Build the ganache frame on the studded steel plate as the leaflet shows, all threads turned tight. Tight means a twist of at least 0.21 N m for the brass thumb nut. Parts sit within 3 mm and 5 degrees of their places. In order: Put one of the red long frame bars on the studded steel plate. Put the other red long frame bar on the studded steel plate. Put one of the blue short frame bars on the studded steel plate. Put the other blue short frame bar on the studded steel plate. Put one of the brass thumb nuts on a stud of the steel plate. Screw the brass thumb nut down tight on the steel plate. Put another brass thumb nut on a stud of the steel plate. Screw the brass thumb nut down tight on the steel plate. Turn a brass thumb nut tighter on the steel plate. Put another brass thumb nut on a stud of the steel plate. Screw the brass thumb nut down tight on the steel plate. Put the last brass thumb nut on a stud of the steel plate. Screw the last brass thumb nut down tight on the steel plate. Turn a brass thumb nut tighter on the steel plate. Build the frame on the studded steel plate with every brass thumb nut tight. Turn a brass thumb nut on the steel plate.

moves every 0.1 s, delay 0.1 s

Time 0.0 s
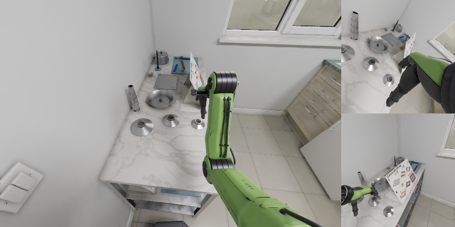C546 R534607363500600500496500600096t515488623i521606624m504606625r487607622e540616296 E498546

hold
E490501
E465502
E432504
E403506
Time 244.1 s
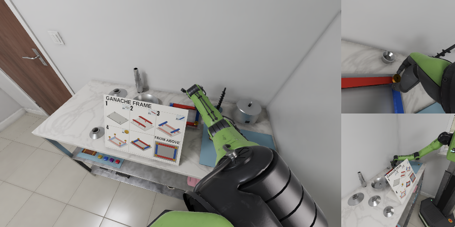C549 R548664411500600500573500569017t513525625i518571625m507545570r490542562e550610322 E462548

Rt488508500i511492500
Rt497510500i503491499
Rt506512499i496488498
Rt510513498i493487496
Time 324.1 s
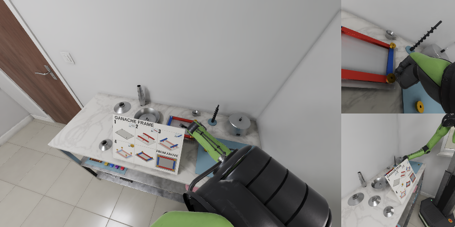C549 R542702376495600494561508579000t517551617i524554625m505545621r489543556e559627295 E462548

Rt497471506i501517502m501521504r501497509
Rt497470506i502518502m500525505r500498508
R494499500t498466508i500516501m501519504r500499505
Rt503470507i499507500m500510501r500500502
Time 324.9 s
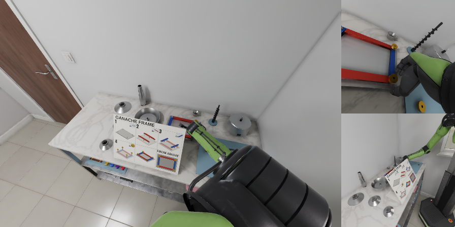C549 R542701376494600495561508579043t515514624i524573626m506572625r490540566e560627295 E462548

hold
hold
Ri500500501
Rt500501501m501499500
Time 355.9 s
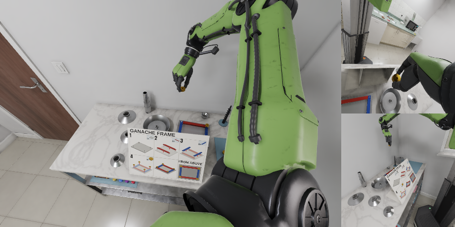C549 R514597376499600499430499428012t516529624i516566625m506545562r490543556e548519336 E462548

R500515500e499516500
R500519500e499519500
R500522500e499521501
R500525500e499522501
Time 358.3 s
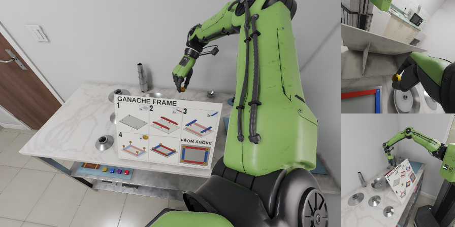C549 R514598376500600499430499428012t516529624i516566625m506545562r490543556e548518336 E462548

R500523500e499522500
R500522500e499522500
R499521500e499522500
R499522499e499522500
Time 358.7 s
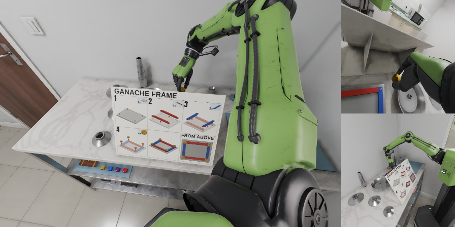C549 R514599376500600499430499428012t516529624i516566625m506545562r490543556e548519336 E462548

R499523499e499522500
R500523500e499522500
R500522500e499522500
R500521500e499522500
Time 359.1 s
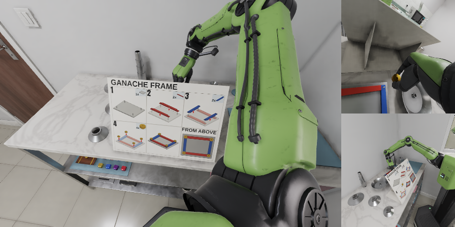C549 R514599376500600499430499428012t516529624i516566625m506545562r490543556e548519336 E462548

R500522500e499522500
R500521500e499522500
R500521500e499522500
R500520500e499521500
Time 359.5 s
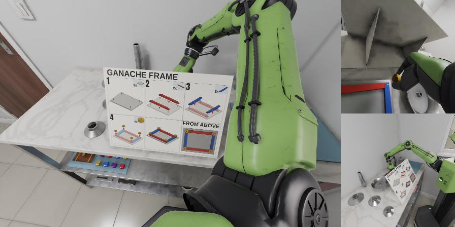C549 R514598376499600499430499428012t516529624i516566625m506545562r490543556e548518336 E462548

R500517500e499519500
R499513500e499517499
R499510499e499513500
R500507499e499508500
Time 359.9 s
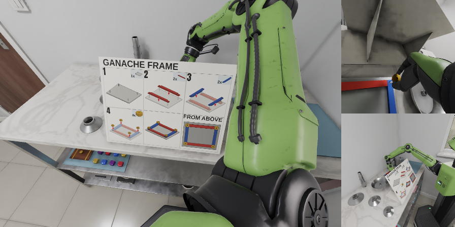C549 R513597376499600499430499428012t516529624i516566625m506545562r490543556e548518336 E462548

R500504499e499504501
hold
R500501500
hold
hold
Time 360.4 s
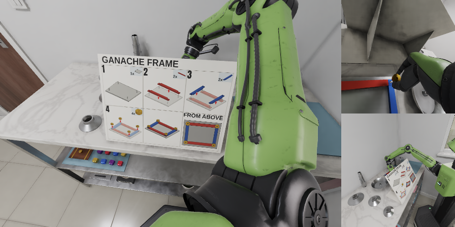C549 R513597376499600499430499428012t516529624i516566625m506545562r490543556e548519336 E462548

hold
R500504499500499499500
R500508499500498499500
R499508500501501500500
R499507500501504500500
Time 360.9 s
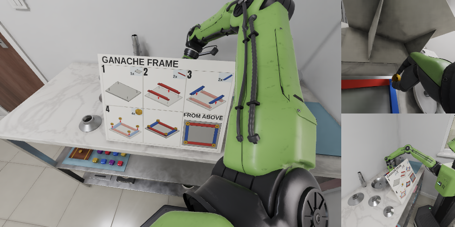C549 R514599376500600499431500427012t516529624i516566625m506545562r490543556e547520336 E462548

R500504500500504500500
R500502500500502500500
R500501500
hold
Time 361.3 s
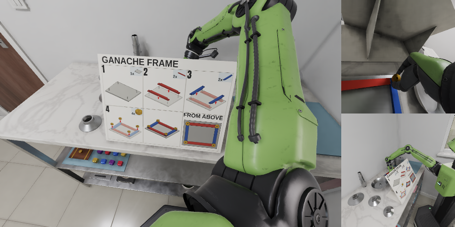C549 R513601376500600500428500431012t516529624i516566625m506545562r490543556e548520336 E462548

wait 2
R499501500500501500500
hold
R500501500500501500500
R500501500500502500500
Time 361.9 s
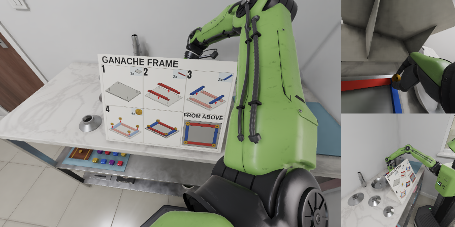C549 R513601376500600500427500431012t516529624i516566625m506545562r490543556e548520336 E462548

R500502499500502500500
R500502500500502500500
R500502500500503500500
R500502500
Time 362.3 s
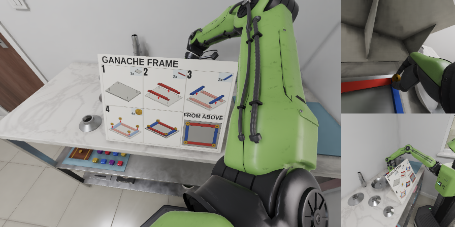C549 R514602376500600500425500433012t516529624i516566625m506545562r490543556e549521336 E462548

R500502499500502500500
R500502500
R500501500
hold
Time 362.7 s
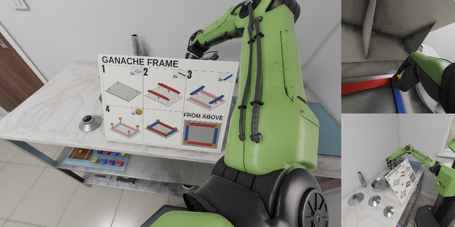C549 R514603376500600500423500436012t516529624i516566625m506545562r490543556e550521336 E462548

hold
Rt501511497i501489497m500500501
Rt500500499i500500499m500500502r500500502
Rt500495500i501505500r500499502
Rt496496500i504504500m500500503r500499503
Rt490499500i510501500
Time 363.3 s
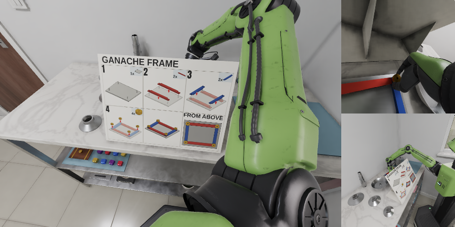C549 R514603376500600500423500436016t516527624i516569625m506545564r490543557e550521336 E462548

Rt485505500i514495500m500499502r500500502
Rt486508500i514493500m500500502
Rt493509500i506492500
Rt502511500i498490499r500500501
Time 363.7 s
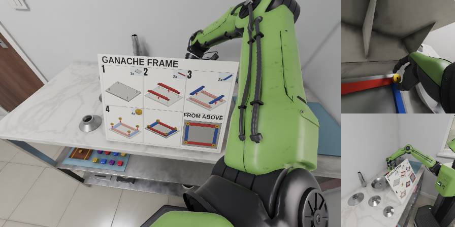C549 R514603376500600500423500436010t500530624i532565625m506545567r490543560e550521336 E462548

Rt509513499i493487497m500500501
Rt512508500
Rt511507499i495492497r500499501
Rt511507499i494492497
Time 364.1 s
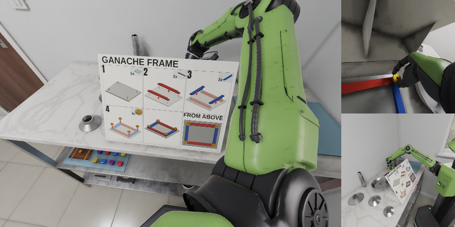C549 R514603376500600500423500436002t502535625i530560625m506545568r490543560e550521336 E462548

Rt511507498i493492497m500500501
Rt512508497i493492496
Rt513509496i493491496
Rt513511496i493490496
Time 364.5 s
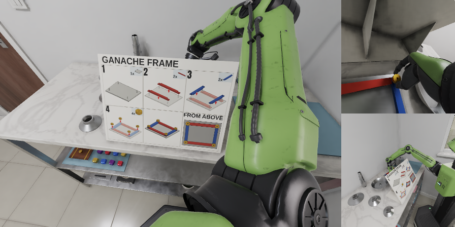C549 R514603376500600500423500436008t506531625i524563625m506545569r490542561e550521336 E462548

Rt512512497i494489497
Rt510513497i496488497
Rt505500500i497501500
Rt503498500i498503500
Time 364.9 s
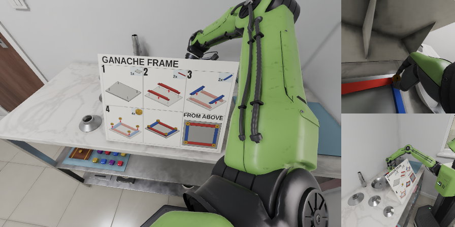C549 R514603376500600500423500436011t515529625i516566626m506545569r490542561e550521336 E462548

Rt502495500i499505500
Rt499496500i501503500
Rt492498500i508501500r500500501
Rt485503500i514497500
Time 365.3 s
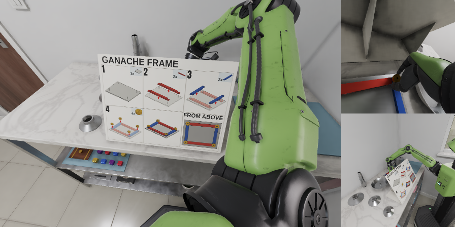C549 R514603376500600500423500436018t516525625i516571626m506545569r490542561e550521336 E462548

Rt483508499i516493499
Rt489509499i510492499
Rt499510499i502490499
Rt507512499i495488498
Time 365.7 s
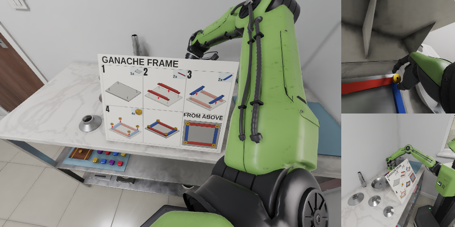C549 R514603376500600500423500436007t499532624i532564625m506545569r490542562e550521336 E462548

Rt510513499i493487497
Rt511508500i494492498
Rt511507499
Rt512507499i494493497
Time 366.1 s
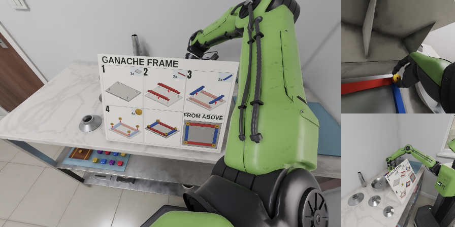C549 R514603376500600500423500436003t502535625i529560626m506545569r490542562e550521336 E462548

Rt512508497i493492496
Rt512509497i492492496
Rt513510496i493491496
Rt512512496i494489496
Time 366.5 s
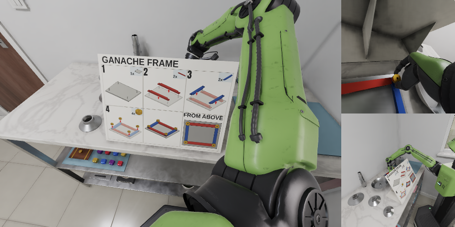C549 R514603376500600500423500436009t508531625i523564626m506545569r490542562e550521336 E462548

Rt510513496i495488496
Rt509514496i497488497
Rt503499500i497502500
Rt502496500i499504500
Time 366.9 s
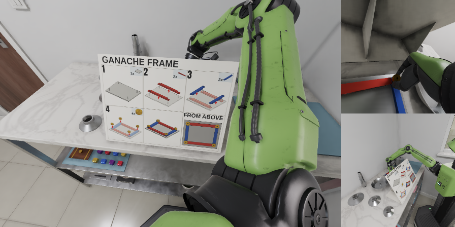C549 R514603376500600500423500436011t516529625i515566626m506545569r490542562e550521336 E462548

Rt500495500i500504500
Rt495497500i505503500
Rt488501500i512499500
Rt483506500i516495500
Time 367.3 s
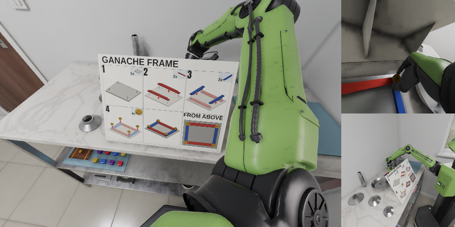C549 R514603376500600500423500436018t515525625i517571626m506545569r490542562e550521336 E462548

Rt485508500i513492500
Rt494509499i505491499
Rt504512499i497489498
Rt510513498i493487497
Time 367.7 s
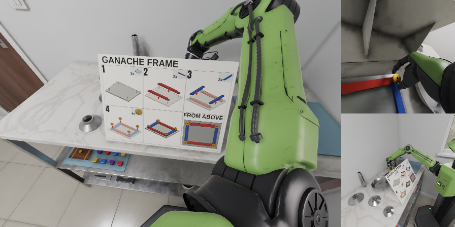C549 R514603376500600500423500436005t499533625i532562625m506545569r490542562e550521336 E462548

Rt511508500i494491498
Rt511507499
Rt511507499i494492497
Rt512508498i494492497
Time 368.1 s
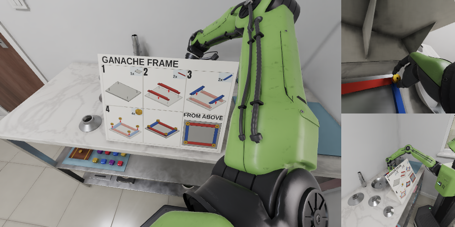C549 R514603376500600500423500436003t503534625i529560626m506545569r490542562e550521336 E462548

Rt513509497i493492496
Rt513510497i493491496
Rt513511496i493490496
Rt512512496i494489496
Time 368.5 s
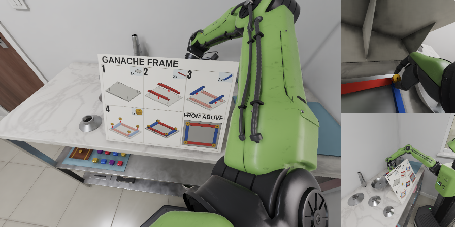C549 R514603376500600500423500436009t509530625i522565626m506545569r490542562e550521336 E462548

hold
Rt505500500i496501500
Rt503497500i498503500
Rt502495500i498505500
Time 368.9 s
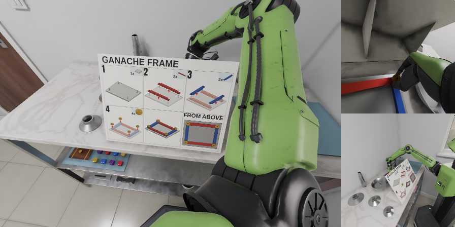C549 R514603376500600500423500436013t516528625i515567626m506545569r490542562e550521336 E462548

Rt498497500i503503500
Rt490499500i509501500
Rt484504500i515496500
Rt483508500i515493500
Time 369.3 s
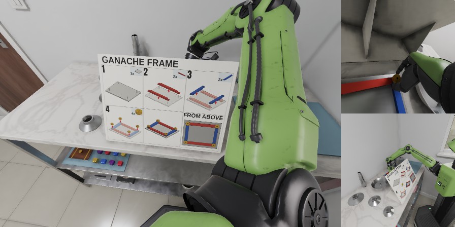C549 R514603376500600500423500436018t512525625i521570626m506545569r490542562e550521336 E462548

Rt491509499i509492499
Rt500511499i500490499
Rt508513498i494488497
Rt510512499i493487497
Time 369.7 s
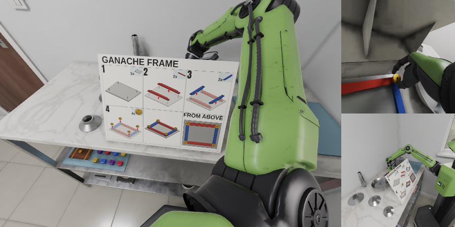C549 R514603376500600500423500436003t500535624i531560625m506545569r490542562e550521336 E462548

Rt511507500i494492498
Rt511507499i494492497
Rt512507498
Rt513508497i494492496
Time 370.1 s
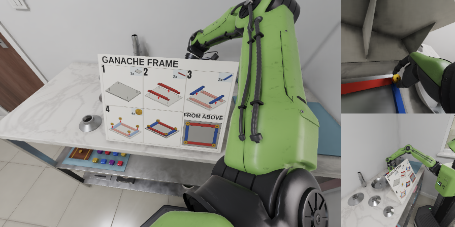C549 R514603376500600500423500436004t503534625i528561626m506545569r490542562e550521336 E462548

Rt513509497i493491496
Rt513510496i492491496
Rt512512496i493489496
Rt510513496i495488497
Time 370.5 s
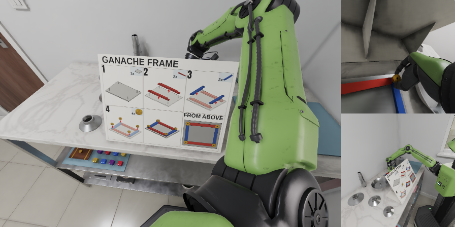C549 R514603376500600500423500436010t511530625i520565626m506545569r490542562e550521336 E462548

Rt508514496
Rt503498500i498502500
Rt502495500i499505500
Rt500495500i501505500
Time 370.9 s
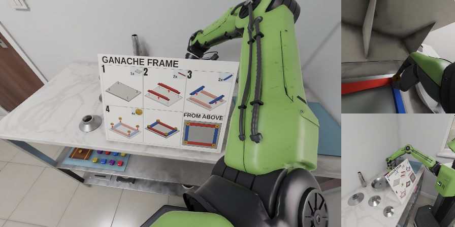C549 R514603376500600500423500436013t517528625i515567626m506545569r490542562e550521336 E462548

Rt493498500i506502500
Rt486502500i513498500
Rt483507500i516493500
Rt487509500i512492500
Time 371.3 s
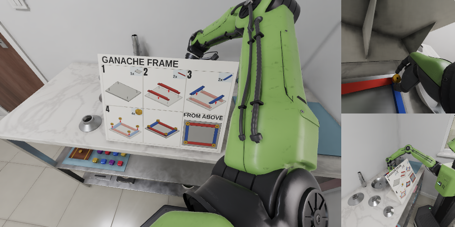C549 R514603376500600500423500436016t508526625i524570626m506545569r490542562e550521336 E462548

Rt497510500i504491499
Rt506512499i496489498
Rt510513498i493487496
Rt511508499i494491497
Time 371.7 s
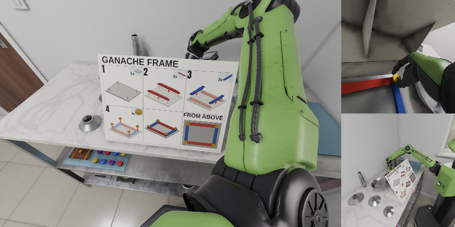C549 R514603376500600500423500436002t501536625i530560625m506545569r490542562e550521336 E462548

Rt511507499
Rt512507499i494492497
Rt512508498i493492497
Rt512509497i492492496
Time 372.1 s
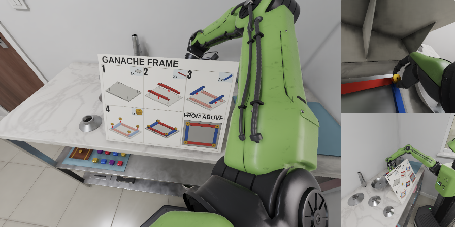C549 R514603376500600500423500436005t504533625i528561626m506545569r490542562e550521336 E462548

R500500500t513510496i493491496
Rt513511496i494490496
Ri495489496
Rt509513496
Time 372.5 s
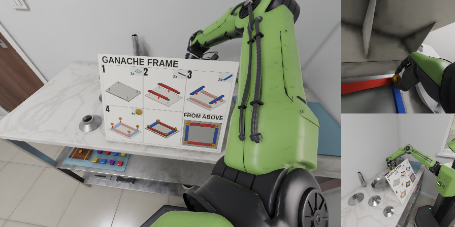C549 R514603376500600500423500436011t512530625i520566626m506545569r490542562e550521336 E462548

Rt504499500i496501500
Rt503496500i498504500
Rt502495500i499505500
Rt497497500i504503500
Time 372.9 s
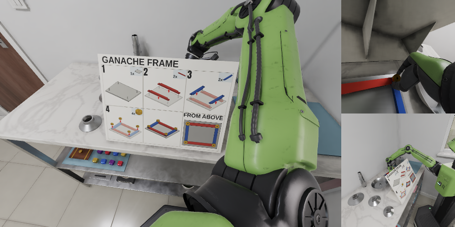C549 R514603376500600500423500436015t517527625i515569626m506545569r490542562e550521336 E462548

Rt489500500i510500500
Rt483505500i515495500
Rt484508500i514492500
Rt492509499i507491499
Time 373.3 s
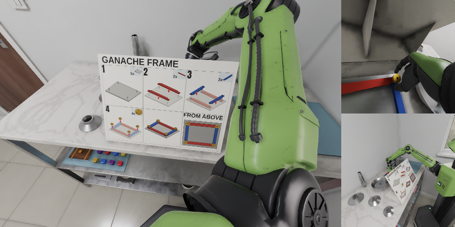C549 R514603376500600500423500436015t504527625i527568626m506545569r490542562e550521336 E462548

Rt503512499i499490499
Rt509513498i493488497
Rt512508500
hold
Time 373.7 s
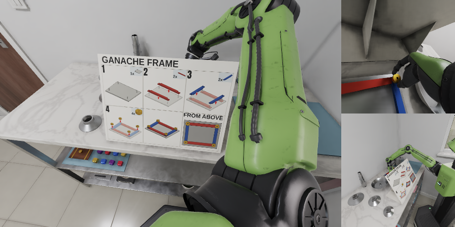C549 R514603376500600500423500436002t501536624i530560625m506545569r490542562e550521336 E462548

Rt511507499i494492497
Rt512508498i494492497
Rt512509497i493492496
Rt512510496i493491496
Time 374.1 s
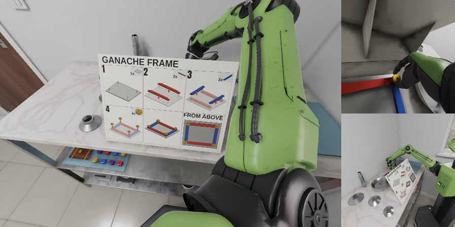C549 R514603376500600500423500436006t505532625i526563626m506545569r490542562e550521336 E462548

Rt512511496i493490496
Rt512512496i494489497
Rt510513496i496488497
Rt505500500i496501500
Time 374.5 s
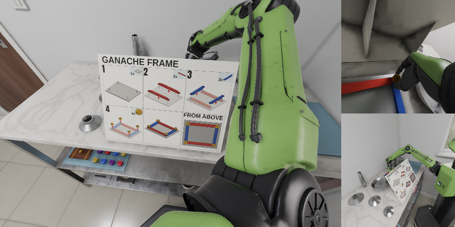C549 R514603376500600500423500436011t514529625i517566626m506545569r490542562e550521336 E462548

Rt503497500i498502500
Rt502495500i499504500
Rt499496500i501503500
Rt492498500i508502500
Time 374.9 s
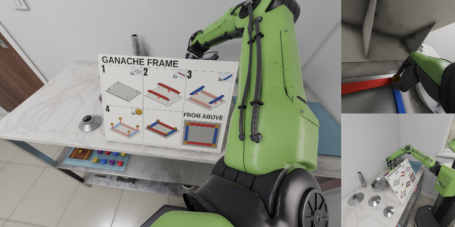C549 R514603376500600500423500436016t517526625i515569626m506545569r490542562e550521336 E462548

Rt485503500i514497500
Rt483508500i516493500
Rt489509499i511492499
Rt498511499i502491498
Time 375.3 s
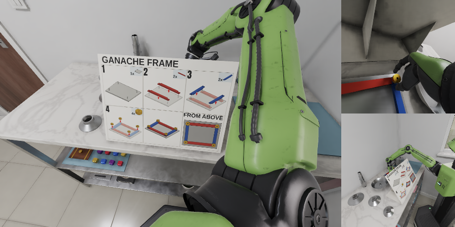C549 R514603376500600500423500436012t501529625i530566626m506545569r490542562e550521336 E462548

Rt507512499i495488498
Rt510513499i492487497
Rt511508500i494491498
Rt511507499i494492497
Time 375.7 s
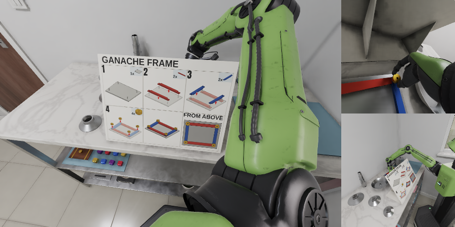C549 R514603376500600500423500436002t501536625i529559625m506545569r490542562e550521336 E462548

Rt512507499i494493497
Rt512508497i493492496
Rt513509497i493492496
Rt512510496i493491496
